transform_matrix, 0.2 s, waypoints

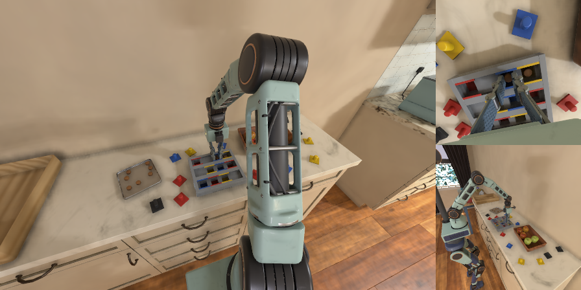R 533 -52 48, 0 0 -100, 0 -100 0, 18. Base. Camera -1 110 637, 70 -22 -68, -30 -95 0
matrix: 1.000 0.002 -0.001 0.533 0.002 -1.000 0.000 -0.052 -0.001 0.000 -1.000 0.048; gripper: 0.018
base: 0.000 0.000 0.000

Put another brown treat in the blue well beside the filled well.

matrix: 1.000 0.003 0.000 0.533 0.003 -1.000 0.000 -0.052 0.000 0.000 -1.000 0.049; gripper: 0.033
